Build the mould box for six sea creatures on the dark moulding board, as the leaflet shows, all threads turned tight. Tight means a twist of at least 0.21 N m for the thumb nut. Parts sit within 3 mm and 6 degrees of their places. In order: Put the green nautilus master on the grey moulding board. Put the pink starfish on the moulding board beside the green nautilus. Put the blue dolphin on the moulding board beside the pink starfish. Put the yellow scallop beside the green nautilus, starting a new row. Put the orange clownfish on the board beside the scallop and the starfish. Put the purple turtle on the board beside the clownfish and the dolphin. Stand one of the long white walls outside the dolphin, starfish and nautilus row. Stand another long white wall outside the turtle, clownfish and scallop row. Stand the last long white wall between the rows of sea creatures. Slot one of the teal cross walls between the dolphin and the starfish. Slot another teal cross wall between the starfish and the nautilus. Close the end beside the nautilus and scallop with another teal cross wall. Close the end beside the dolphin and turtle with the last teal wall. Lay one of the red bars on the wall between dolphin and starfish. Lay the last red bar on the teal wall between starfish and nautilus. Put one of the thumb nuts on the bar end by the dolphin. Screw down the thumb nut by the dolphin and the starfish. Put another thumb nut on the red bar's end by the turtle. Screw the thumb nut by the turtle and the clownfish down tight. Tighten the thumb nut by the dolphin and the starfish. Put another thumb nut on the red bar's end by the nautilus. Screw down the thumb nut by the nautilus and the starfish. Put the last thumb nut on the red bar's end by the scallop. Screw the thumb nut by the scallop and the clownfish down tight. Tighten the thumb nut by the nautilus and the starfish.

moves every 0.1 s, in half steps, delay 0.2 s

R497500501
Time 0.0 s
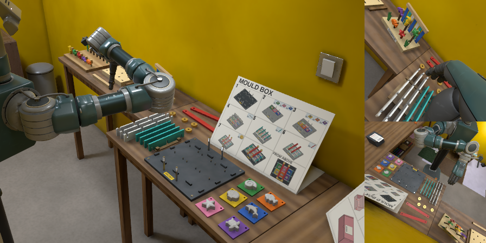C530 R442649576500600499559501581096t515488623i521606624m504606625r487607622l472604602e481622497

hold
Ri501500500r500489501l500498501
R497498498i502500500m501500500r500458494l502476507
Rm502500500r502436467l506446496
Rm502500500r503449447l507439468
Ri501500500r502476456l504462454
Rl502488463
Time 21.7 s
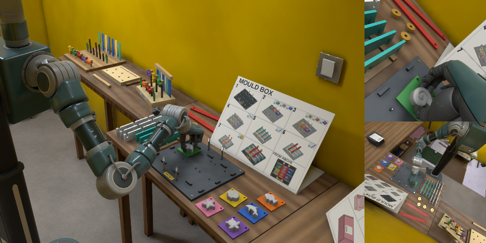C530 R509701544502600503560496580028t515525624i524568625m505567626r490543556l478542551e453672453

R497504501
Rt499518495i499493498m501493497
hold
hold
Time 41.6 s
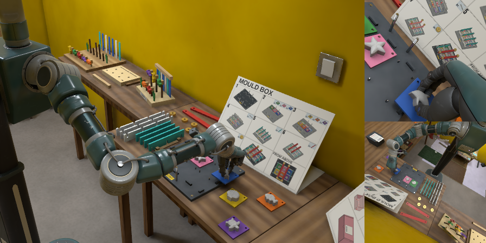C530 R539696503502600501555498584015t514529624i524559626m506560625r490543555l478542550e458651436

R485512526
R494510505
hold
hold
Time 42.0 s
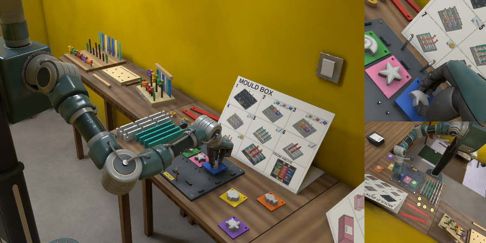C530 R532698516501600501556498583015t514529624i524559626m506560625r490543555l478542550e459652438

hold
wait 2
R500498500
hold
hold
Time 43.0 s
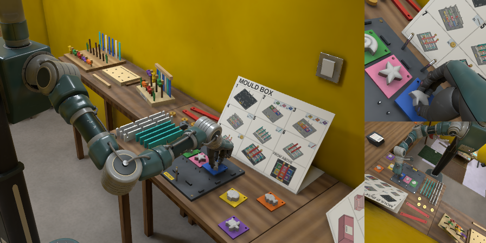C530 R533699515501600502556498583015t515529624i524559626m506560625r490543555l478542550e459653438

R497506498503502499500
R497508498
R498506499
R497506501
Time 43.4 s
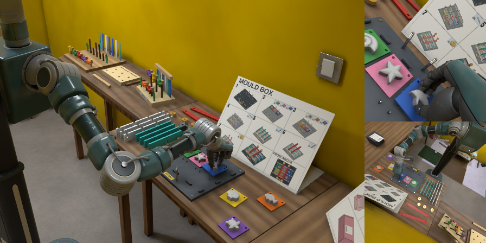C530 R533700515501600503557497582015t515530624i524559626m506560625r490543555l478542550e458653438

R497506501t502518495
R500506500
R501504498
R500504500
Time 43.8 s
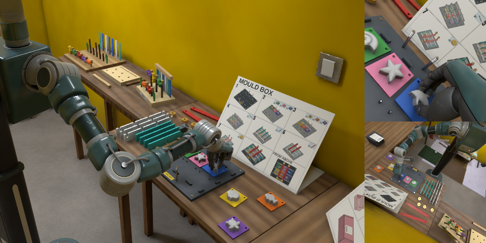C530 R533701515501600503557497582015t515530624i524559626m506560625r490543555l478542550e458654439

hold
R498502499t502513497i499493498m500495498
hold
hold
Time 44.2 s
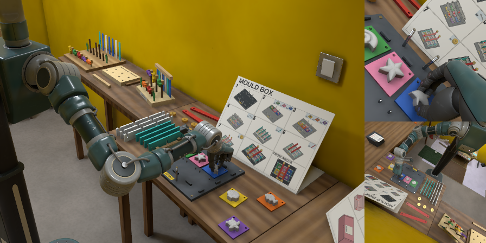C530 R533702515501600503557497582015t515529624i524559626m506560625r490543555l478542550e458654439

Rt501507499i499496499m500497499
Rt500500499i499500500m500499500
Rt500499500i500501500m500501500
Rt500498500i500501500m500502500
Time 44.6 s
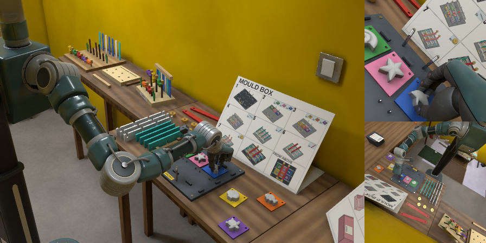C530 R533702515501600503557497582016t515529625i524559626m506560626r490543555l478542550e458654439

Rt500498500i500502500
Rt500498500i500503500m500503500
Rt500492499i500511499m500509499r500498504l500499503
Rt500486499i500515499m500514499
Rt500485500i500513500m500512500r500498507l501498506
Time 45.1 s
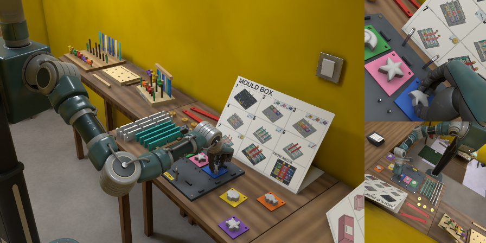C530 R533702515501600503557497582021t515526625i524562626m506563626r490543555l478542550e458654439

Rt500494500r500499505l500499503
Rt500501500r500500504l501498503
Rt500504500m500501500r500500502l501499503
Rr500500502
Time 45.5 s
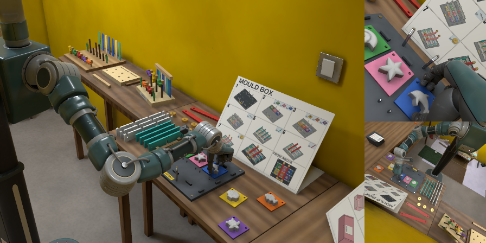C530 R533702515501600503557497582049t515512624i524577626m506576625r490541562l478540556e458654439

Rr500500502
Rl500500501
Rl500500501
hold
R498496499i500501500
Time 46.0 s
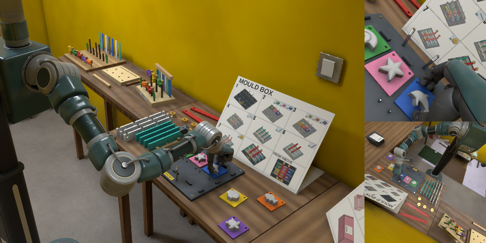C530 R533702515501600503557497582046t515516624i524577626m506577625r490541566l479539559e458654439

R501478491
R505460475500504500500
R519462438498512499500
R532478401498520499500
R540492376497522501500
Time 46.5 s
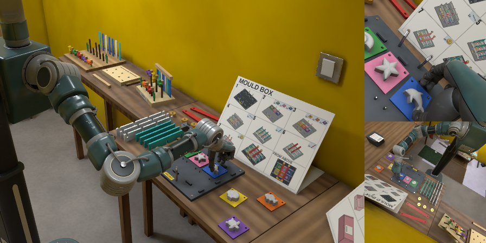C530 R534697512501600503558497581046t515516624i524578626m506577625r490541566l479539559e458653438

R541496375497522501500
R534502395498520499500
R526510421498516499500
R514514456
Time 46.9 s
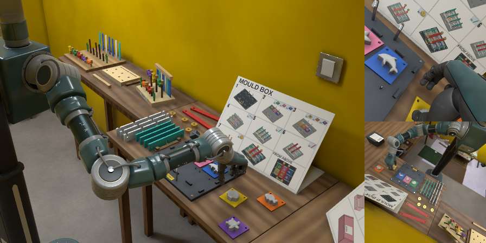C530 R541696491501600502568498573046t515516624i524578626m506577625r490541566l479539559e453652433

R506510485
R499506502
hold
hold
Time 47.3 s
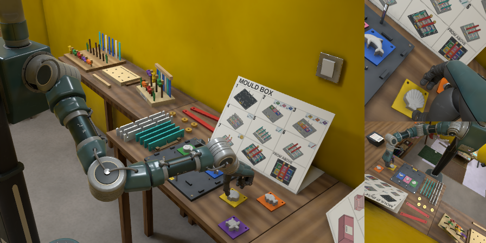C530 R545698480502600501573498568046t515516624i524578626m506577625r490541566l479539559e451653432

hold
R497518501
R499534502
R497536501
R499524502
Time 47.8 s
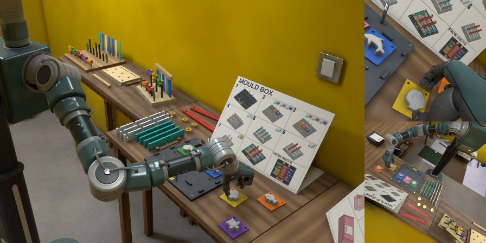C530 R545699480502600501573498568046t515516624i524578626m506577625r490541566l479539559e451654433

R496512502
hold
R497498501
hold
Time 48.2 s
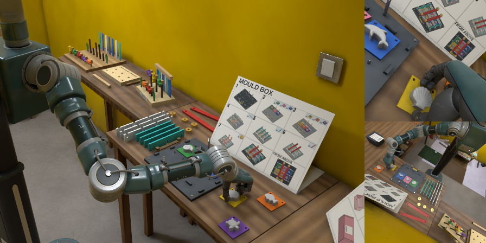C530 R545705480502600501573498568046t515516624i524578626m506577625r490541566l479539559e451655434

hold
Rt500505500i500494500m500495500
hold
Rt500505500i500494500m500495500
Rt500504500i500493500m500495500
